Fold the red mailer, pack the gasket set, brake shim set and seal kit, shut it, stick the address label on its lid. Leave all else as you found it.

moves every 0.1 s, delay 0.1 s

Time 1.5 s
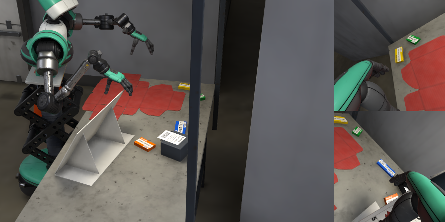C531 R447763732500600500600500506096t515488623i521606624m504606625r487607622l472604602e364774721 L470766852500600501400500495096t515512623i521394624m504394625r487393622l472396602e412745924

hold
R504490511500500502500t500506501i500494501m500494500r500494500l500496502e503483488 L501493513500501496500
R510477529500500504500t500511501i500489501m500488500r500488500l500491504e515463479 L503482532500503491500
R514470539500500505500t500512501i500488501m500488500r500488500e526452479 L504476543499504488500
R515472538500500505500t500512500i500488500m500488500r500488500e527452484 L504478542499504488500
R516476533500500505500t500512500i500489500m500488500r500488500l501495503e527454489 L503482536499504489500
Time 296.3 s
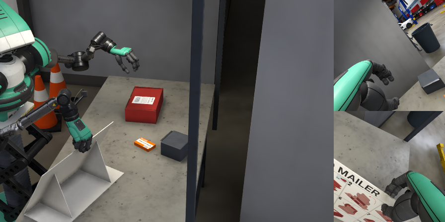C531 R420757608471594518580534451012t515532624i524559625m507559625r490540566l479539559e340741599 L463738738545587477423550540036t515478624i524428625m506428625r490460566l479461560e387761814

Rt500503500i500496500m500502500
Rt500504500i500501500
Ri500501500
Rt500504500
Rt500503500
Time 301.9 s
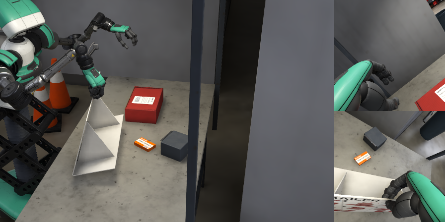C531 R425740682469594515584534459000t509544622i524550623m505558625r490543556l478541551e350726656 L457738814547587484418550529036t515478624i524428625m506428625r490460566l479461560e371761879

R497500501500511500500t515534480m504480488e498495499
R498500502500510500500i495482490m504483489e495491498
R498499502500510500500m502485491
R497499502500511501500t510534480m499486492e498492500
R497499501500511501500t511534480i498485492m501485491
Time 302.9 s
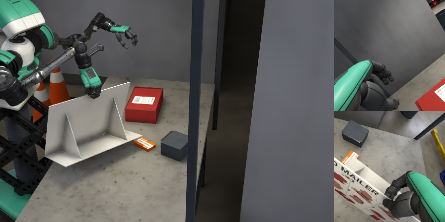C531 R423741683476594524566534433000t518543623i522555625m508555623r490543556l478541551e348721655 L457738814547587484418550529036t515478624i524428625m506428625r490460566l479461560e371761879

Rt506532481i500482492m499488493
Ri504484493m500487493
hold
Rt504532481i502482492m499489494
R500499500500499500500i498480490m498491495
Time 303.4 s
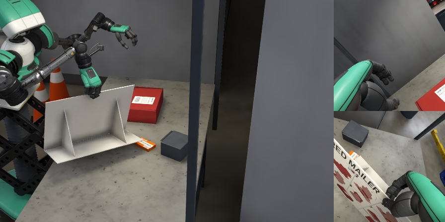C531 R423741683476594524566534433000t519543623i522556625m507553623r490543556l478541551e348721655 L457737814547587484418550529036t515478624i524428625m506428625r490460566l479461560e371761879

R500499500500497500500
R499500500500496500500t502532482i499481491m500489494
R499501500500495500500
R500501501500494500500
R500501501500493500500t498533481i493480490m501491495
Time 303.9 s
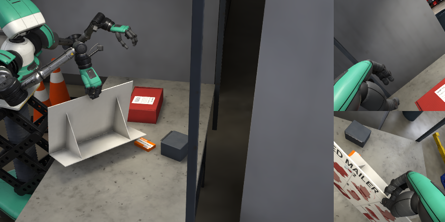C531 R423741683474594523569534436000t521543623i527555625m505553622r490543556l478541551e347721655 L457738814547587484418550529036t515478624i524428625m506428625r490460566l479461560e371761879

R500501501500492500500
R500501500500492500500
R500501500500492500500i498482491m498491495
R500502500500492500500
R500502501500491499500t502533481i500482492m499491496
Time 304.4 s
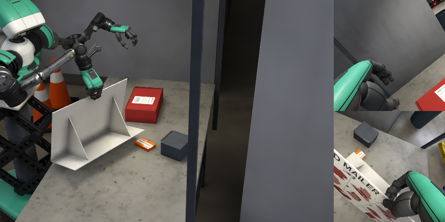C531 R423742683471594519577534446000t516543623i520555624m507554623r490543556l478541551e347722655 L457738814547587484418550529036t515478624i524428625m506428625r490460566l479461560e371761879

R500502501501491499500
R500502501500492500500
R500502500500492500500
R500502501500492500500t501532481
R499501500500493500500
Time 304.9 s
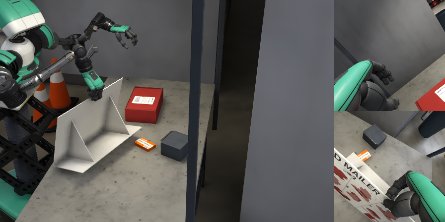C531 R423744683469594515584534459000t515543623i518555625m506554623r490543556l478541551e346723654 L457738814547587484418550529036t515478624i524428625m506428625r490460566l479461560e371761879

R499501501500493500500
R500501501500494500500
R500501501500494500500
R500500500500495500500
R500500500500495500500
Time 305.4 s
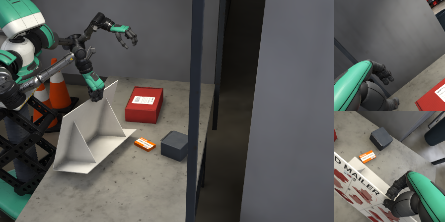C531 R423745684468594511589534469000t515543623i518556625m506554623r490543556l478541551e345724654 L457737814547587484418550529036t515478624i524428625m506428625r490460566l479461560e371761879

hold
R500500501500497500500
hold
Rt500532481i501481491m499490495
R499499500500499500500
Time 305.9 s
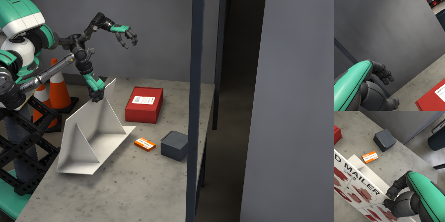C531 R423746684467594509590534474000t515543623i518556625m506554623r490543556l478541551e345725654 L457738814547587484418550529036t515478624i524428625m506428625r490460566l479461560e371761879

Re497496499
Ri496483492
Ri495486493m499488494
hold
Rt503532482m498485493
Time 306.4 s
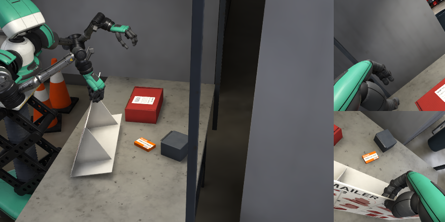C531 R423746684467594509591534475000t512543623i525552624m507557624r490543556l478541551e345724653 L457737814547587484418550529036t515478624i524428625m506428625r490460566l479461560e371761879

hold
R500500500500501500500t506531482
R500503500500503500500
R499506500500505501500t508531483m498484492
R499507500500505501500
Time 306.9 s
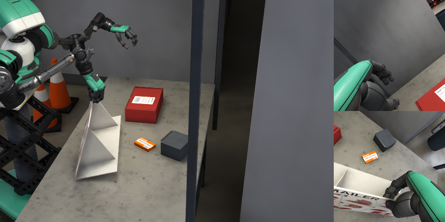C531 R423747684468594509590534474000t510544622i522553624m507557624r490543556l478541551e345724653 L457738814547587484418550529036t515478624i524428625m506428625r490460566l479461560e371761879

R500506499500505500500
R500505499500506500500
R500504499500507500500
R500503500500508500500t509532482
R500502500501508500500
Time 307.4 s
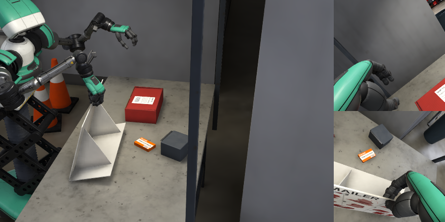C531 R423750683468594512587534465000t511544623i522553624m506557624r490543556l478541551e344725653 L457738814547587484418550529036t515478624i524428625m506428625r490460566l479461560e371761879

R500501500501507500500
R501501499500507500500
R501500499500508500500
R501500499500508500500
R500500499500508500500
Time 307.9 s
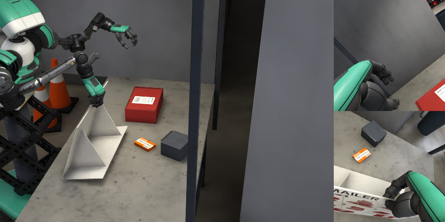C531 R424751683470594517582534453000t511544623i522553624m506557624r490543556l478541551e345725653 L457737814547587484418550529036t515478624i524428625m506428625r490460566l479461560e371761879

R500501499500508500500t510532481m499484491
R500500500500508500500
R501500500501507500500
R501500499501507500500
R500500499500506500500t510531482m495483491
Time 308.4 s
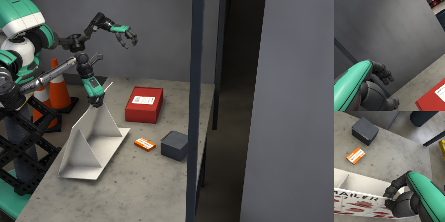C531 R424752683473594521575534443000t512544622i522553624m510557624r490543556l478541551e345725653 L457738814547587484418550529036t515478624i524428625m506428625r490460566l479461560e371761879

hold
hold
hold
hold
Rt512531482i498485493
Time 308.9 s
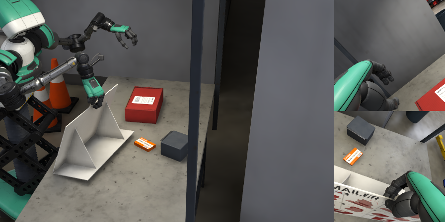C531 R424752683474594522572534439000t512544622i522554624m506558624r490543556l478541551e345725654 L457738814547587484418550529036t515478624i524428625m506428625r490460566l479461560e371761879

R500499501
hold
hold
hold
R503500499
R507502498500499500500
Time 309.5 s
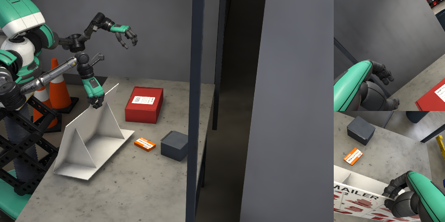C531 R425752683474594522572534439000t513544623i525553624m506558624r490543556l478541551e346725654 L457738814547587484418550529036t515478624i524428625m506428625r490460566l479461560e371761879

R509503496t512532481
R509503496500499500500
R508503496
R508503497500499500500
R508504497501499501500
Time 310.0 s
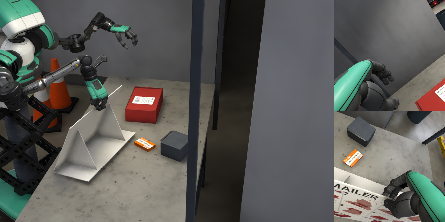C531 R429754681473594522572534440000t514544623i526553624m506557624r490543556l478541551e348726655 L457738814547587484418550529036t515478624i524428625m506428625r490460566l479461560e371761879

R507504497
R507504497
R506504497500499500500t512532481i494484492m499482490
R504502498
R501501500
